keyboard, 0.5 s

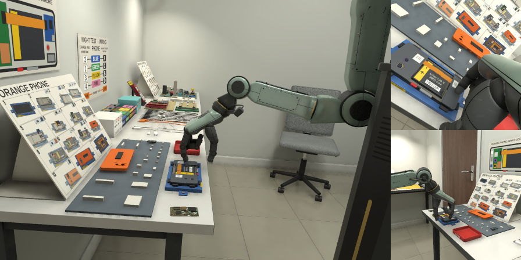R 35 334 854, 5 100 0, -100 5 0, 40, tips 19 15 149, 19 96 150, 8 53 90, -14 49 80. Base. Camera 376, 2 27 96, 100 -8 0

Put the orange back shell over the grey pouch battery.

> a25 r25 z5 thumb 0 -3 0 index 0 2 -1
